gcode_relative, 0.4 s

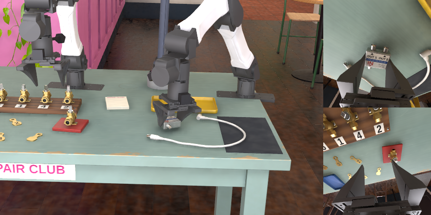R 399 -291 919, 5 6 -100, -2 100 6, 75. L 405 58 821, 0 -2 -100, -50 86 -2, 54. Camera 1857 145 1390, -94 -7 -34, -9 100 3

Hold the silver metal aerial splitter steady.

T2 G91 G1 X-5.6 Y-0.5 Z-7.4 A0.3 B0.7 C26.8 S44.4
